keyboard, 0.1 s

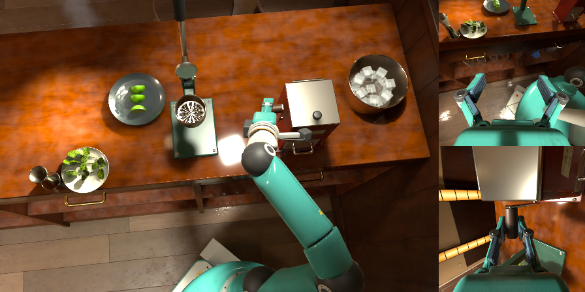R 139 945 373, 19 65 74, 7 74 -67, 21. L -225 960 -94, 17 58 79, 98 -7 -17, 96. Camera 2132, 2 96 28, 100 -2 0

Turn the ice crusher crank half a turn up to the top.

R> z11
